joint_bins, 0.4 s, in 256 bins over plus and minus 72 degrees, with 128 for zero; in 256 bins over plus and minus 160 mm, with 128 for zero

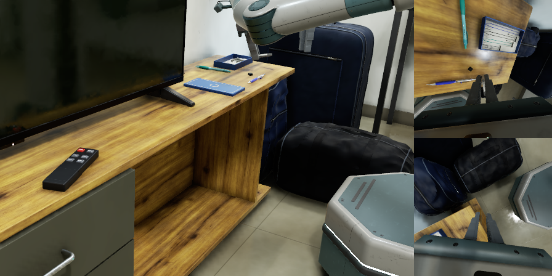R joints 105 45 -120 118 90 -68 14, 528 -247 90, 0 -1 -100, -82 57 0, 20. L joints 66 11 -65 75 83 -83 73, 648 -84 71, -13 -45 -88, 32 -86 40, 11. Torso joints 443. Base. Camera -55 1576 453, 43 -82 -37, -87 -49 6

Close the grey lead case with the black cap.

121 105 133 104 134 129 127 40 91 154 152 164 120 178 131 0 128 128 128 128
